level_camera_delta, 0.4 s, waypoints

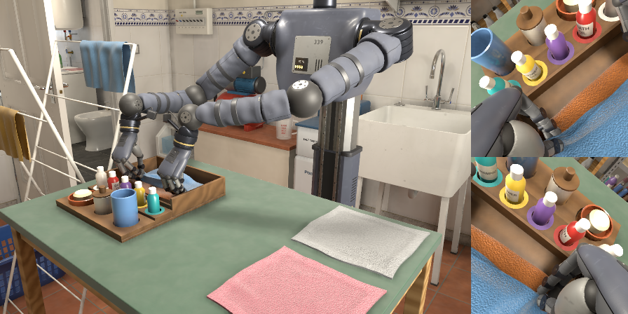R -312 455 1199, 31 93 21, -51 35 -79, 0, tips 16 35 123, 21 47 125, 4 49 122, -12 47 121, -28 49 109. L -176 458 1093, 16 93 34, 70 -35 62, 3, tips 16 -32 125, 21 -50 125, 8 -51 125, -13 -47 122, -28 -49 110. Base. Camera 507, 0 32 95, 100 1 0

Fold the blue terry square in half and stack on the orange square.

R497502498501500500500t504532484i497480489m501496498r500500500l500500500 L498502497500500500498t504460481i498523488m496512493r500499500l500500500 B500500500
